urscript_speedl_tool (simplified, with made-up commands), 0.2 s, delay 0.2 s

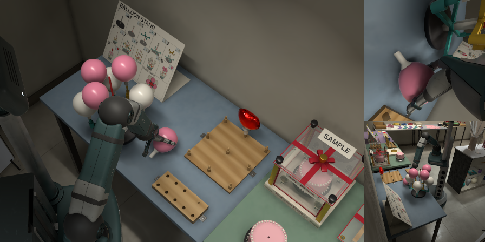R -61 1538 1007, 68 72 15, -57 39 72, 96, tips 15 -13 123, 22 106 124, 4 106 125. Base. Camera 1597, 1 82 58, 100 -1 0

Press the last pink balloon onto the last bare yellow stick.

speedl(in_tool([-0.053, -0.040, -0.070, 0.00, 0.00, 0.00]), a=5)
rq_move(0)
set_thumb([0.000, 0.000, 0.000])
set_index([0.000, 0.000, 0.000])
set_middle([0.000, 0.000, 0.000])
set_base([0.000, 0.000, 0.00])
